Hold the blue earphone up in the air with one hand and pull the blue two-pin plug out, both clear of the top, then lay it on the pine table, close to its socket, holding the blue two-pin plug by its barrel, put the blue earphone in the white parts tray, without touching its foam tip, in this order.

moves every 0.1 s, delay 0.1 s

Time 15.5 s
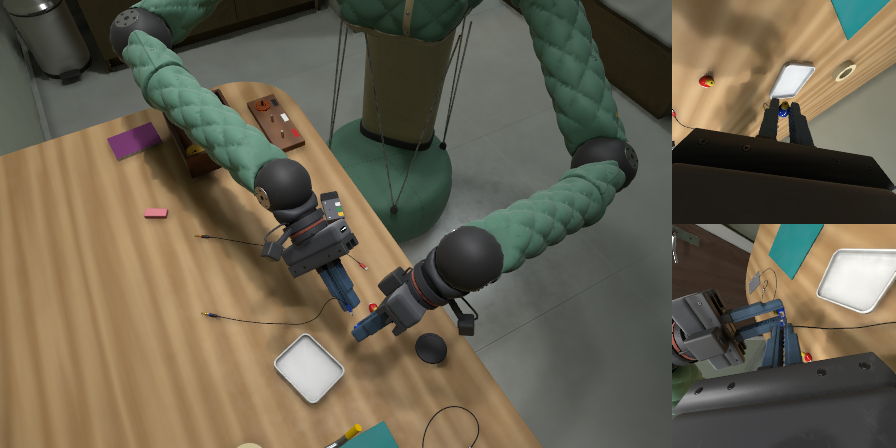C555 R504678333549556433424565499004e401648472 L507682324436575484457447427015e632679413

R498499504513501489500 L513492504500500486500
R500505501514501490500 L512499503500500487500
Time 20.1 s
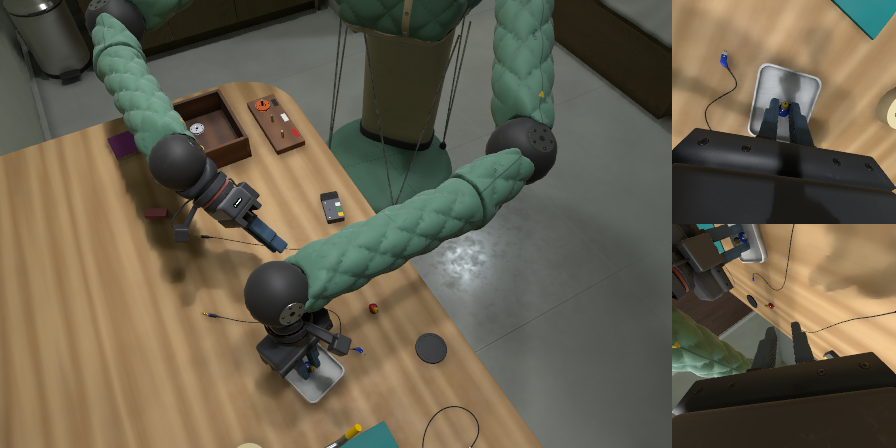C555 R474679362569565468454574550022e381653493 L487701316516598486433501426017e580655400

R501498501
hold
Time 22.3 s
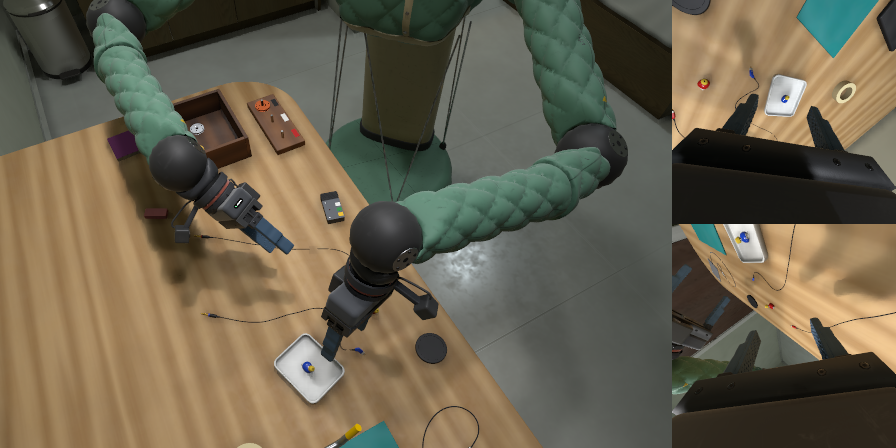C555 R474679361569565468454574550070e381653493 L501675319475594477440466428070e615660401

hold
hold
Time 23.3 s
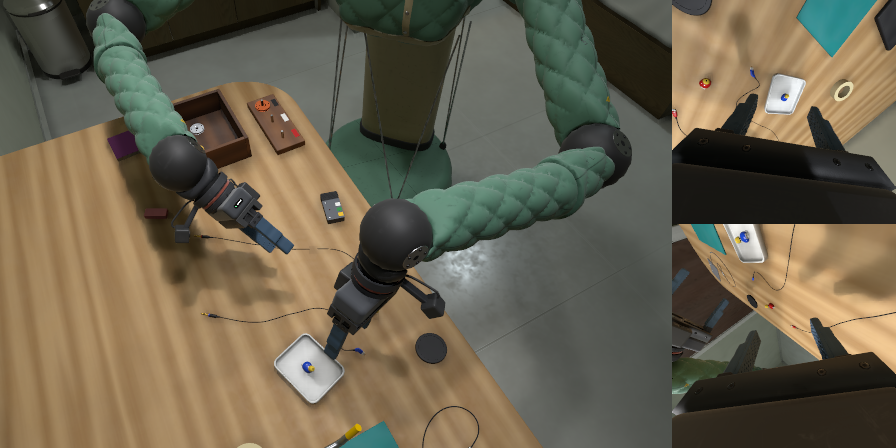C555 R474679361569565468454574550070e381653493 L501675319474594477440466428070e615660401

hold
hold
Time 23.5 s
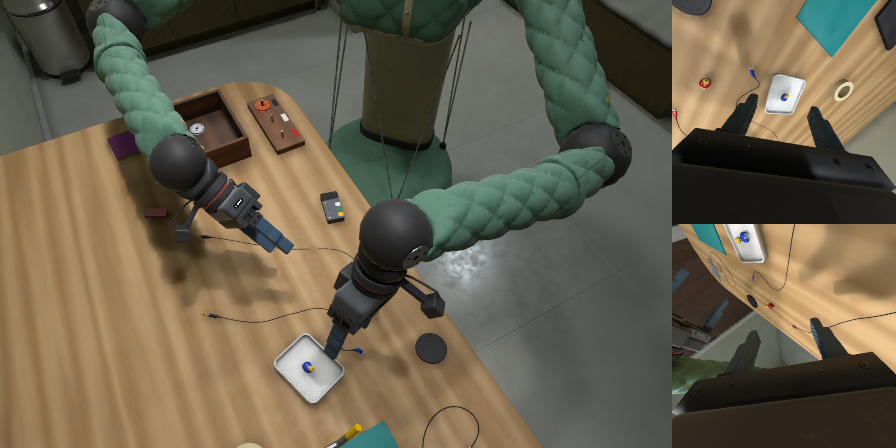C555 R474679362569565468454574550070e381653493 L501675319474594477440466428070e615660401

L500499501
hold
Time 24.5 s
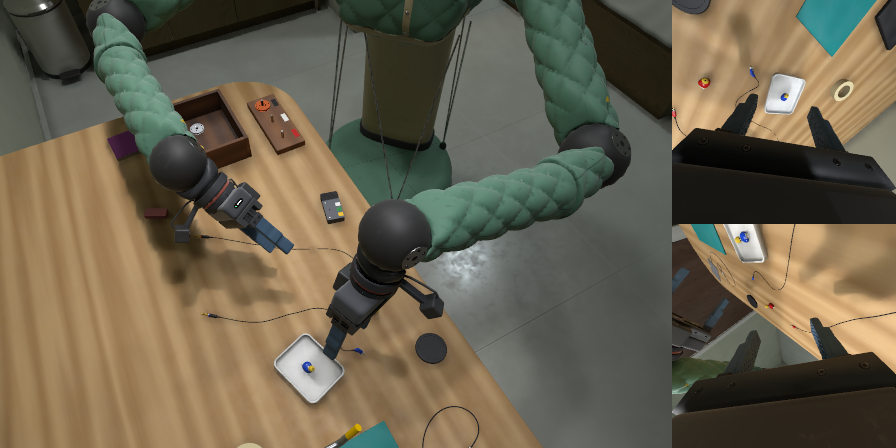C555 R474679361569565468454574550070e381653493 L501675319474594477440466428070e615660401

hold
hold
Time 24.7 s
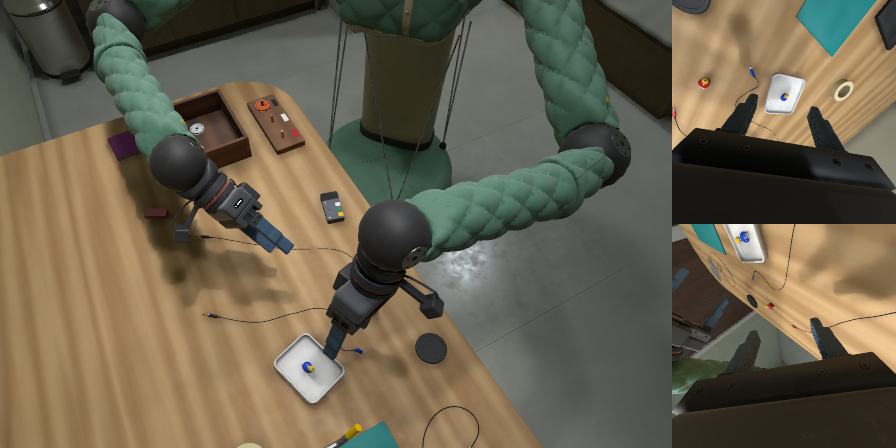C555 R474679361569565468454574550070e381653493 L501675319474594477440466428070e615660401

hold
hold
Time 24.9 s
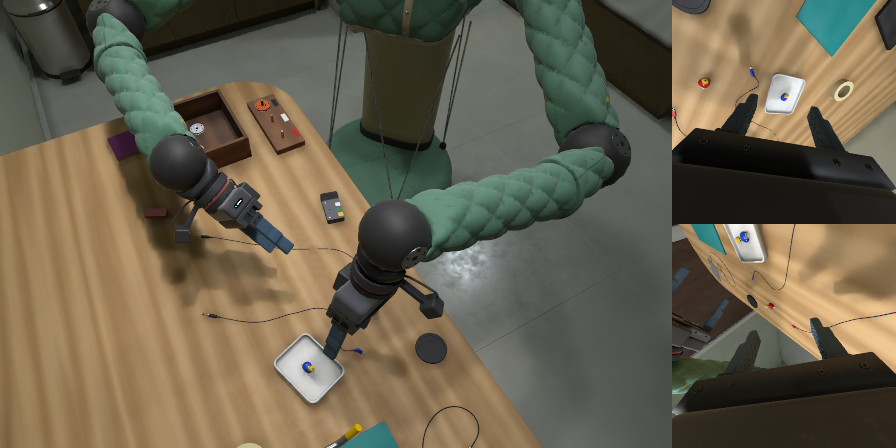C555 R474679361569565468454574550070e381653493 L501675319474594477440466428070e615660401

hold
hold
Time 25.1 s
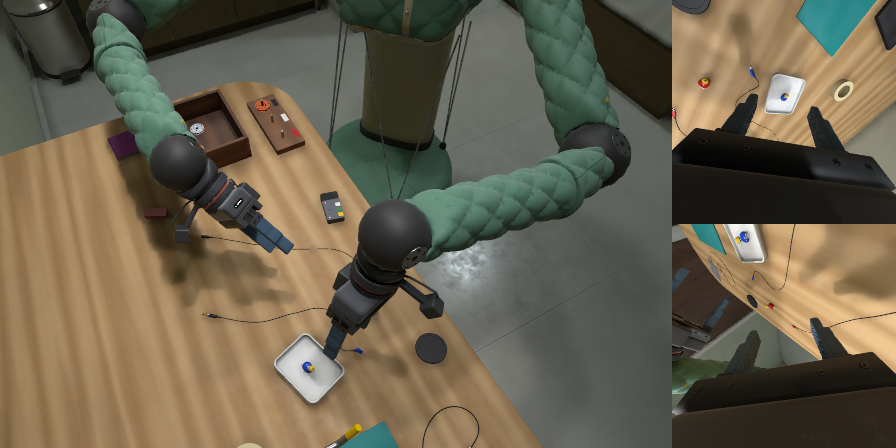C555 R474679361569565468454574550070e381653493 L501675319474594477440466428070e615660401

done
